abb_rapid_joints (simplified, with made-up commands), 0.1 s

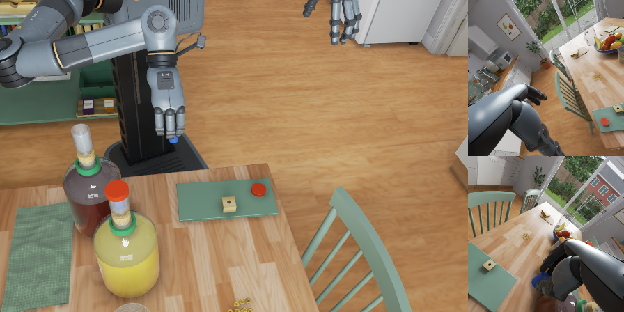R joints 59 62 -43 128 53 -104 83, 550 -157 284, -1 0 -100, 95 -31 -1, 15, tips 17 30 124, 25 62 125, 6 62 125, -13 56 121. L joints 93 76 -51 89 -95 92 -146, 566 199 473, 0 0 -100, -100 0 0, 96, tips 17 13 122, 29 -106 123, 6 -107 125, -18 -107 121. Torso joints 588. Camera 1181 -431 939, -55 39 -73, 49 87 9
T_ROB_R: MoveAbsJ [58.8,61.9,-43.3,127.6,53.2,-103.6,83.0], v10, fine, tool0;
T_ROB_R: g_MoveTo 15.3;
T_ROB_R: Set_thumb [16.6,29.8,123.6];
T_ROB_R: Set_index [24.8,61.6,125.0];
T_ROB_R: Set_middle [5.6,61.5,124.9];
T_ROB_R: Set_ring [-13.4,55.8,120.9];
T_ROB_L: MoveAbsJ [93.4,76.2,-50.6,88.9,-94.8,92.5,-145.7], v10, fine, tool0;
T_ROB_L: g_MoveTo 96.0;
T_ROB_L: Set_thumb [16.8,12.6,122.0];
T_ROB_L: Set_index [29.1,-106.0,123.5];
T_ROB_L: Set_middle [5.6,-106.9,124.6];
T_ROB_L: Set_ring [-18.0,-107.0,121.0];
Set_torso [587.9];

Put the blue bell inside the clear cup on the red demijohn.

T_ROB_R: MoveAbsJ [56.8,68.5,-35.4,128.7,59.5,-103.1,77.8], v400, fine, tool0;
T_ROB_R: g_MoveTo 0.5;
T_ROB_R: Set_thumb [17.5,35.3,122.1];
T_ROB_R: Set_index [24.8,58.2,124.1];
T_ROB_R: Set_middle [5.6,60.4,124.0];
T_ROB_R: Set_ring [-13.4,55.7,120.9];
